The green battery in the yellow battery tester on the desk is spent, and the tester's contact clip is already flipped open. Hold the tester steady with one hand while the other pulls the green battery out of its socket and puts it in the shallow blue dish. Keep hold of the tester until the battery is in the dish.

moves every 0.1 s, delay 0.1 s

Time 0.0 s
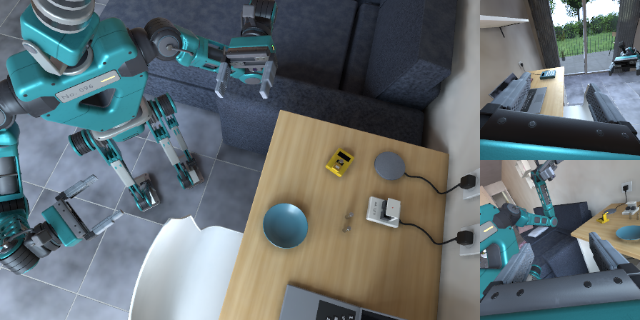C569 R418685300576507565563520425094e331727299 L497648344477507403409535524094e507716412

hold
L505506500501498501500
L513516500502494502500
L522529500503490504500
L530540500505486506496
L536546501506484508500
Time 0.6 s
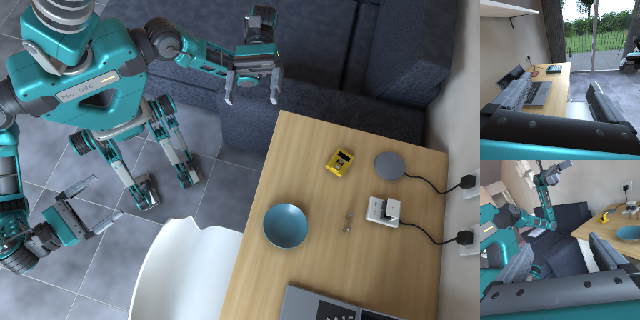C569 R418685300576507565563520425094e331727299 L504657344488510401406530514090e502722413

L538549501506482508500
L539550501507481508500
L538550502507481508497
L538550503507481508500
L538550503507481508500e476514502
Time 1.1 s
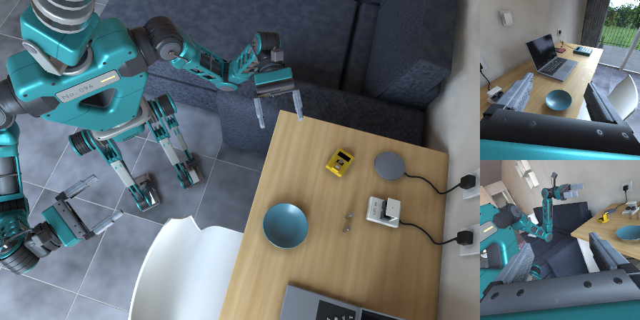C569 R418685300576507565563520425094e331727299 L527688345523524406403513480087e483737419

L538550503507481508500e479512498
L538550503507481508497
L537550503507481508500
L537550503506481508500
L537550504506481508500
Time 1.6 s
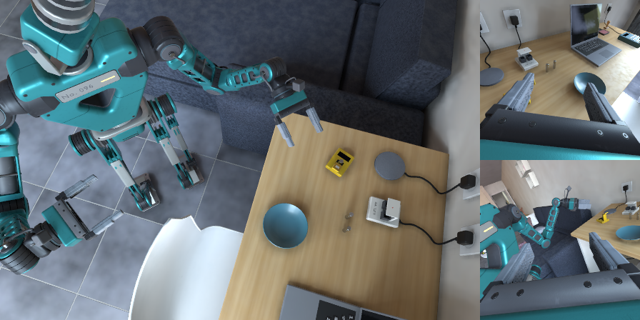C569 R418685300576507565563520425094e331727299 L548716347549541423415503448084e473742417

L537549504506481508497e495505483
L535547503506483508500e498504480
L532545503506484507500e501502480
L526535503504487505500e502500483
L518523501503491503500
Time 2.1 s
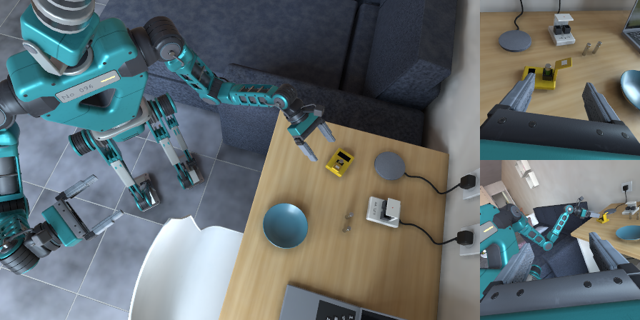C569 R418685300576507565563520425094e331727299 L566741350563555445435500424081e472744408

L510513500502495502500
hold
L501500500500499500500
L500499500
L500499500500500500487
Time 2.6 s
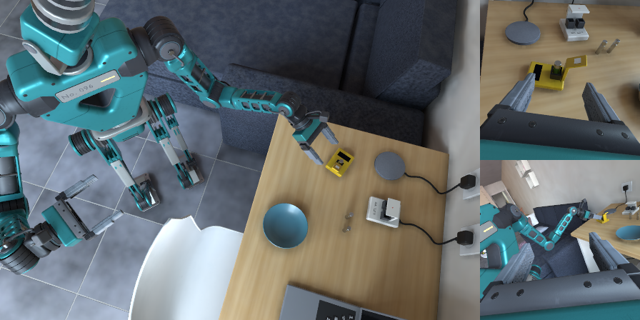C569 R418685300576507565563520425094e331727299 L569745350565557450438500421081e473744406

L503504499
L509511496499501500483
L512514492
L513513491500501500500
L513511490
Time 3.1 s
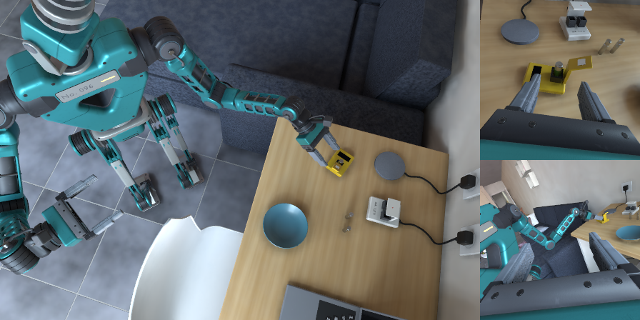C569 R418685300576507565563520425094e331727299 L574750347564557448437500422064e476743404

L514509489
L513507490
L510506492
L506504495
L503501498
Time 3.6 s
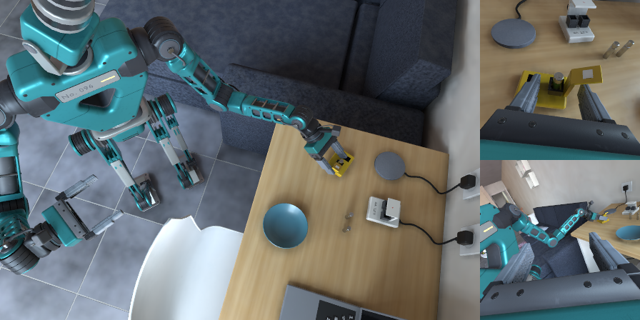C569 R418685300576507565563520425094e331727299 L580754342564557448437500422064e480740401

hold
L500500500500500500460
L500500500500500500460
L500500500500500500460
L501500500500500500466
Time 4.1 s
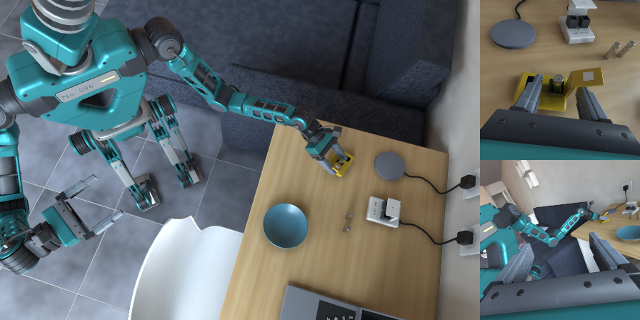C569 R418685300576507565563520425094e331727299 L580754342564557448437500422052e480740400

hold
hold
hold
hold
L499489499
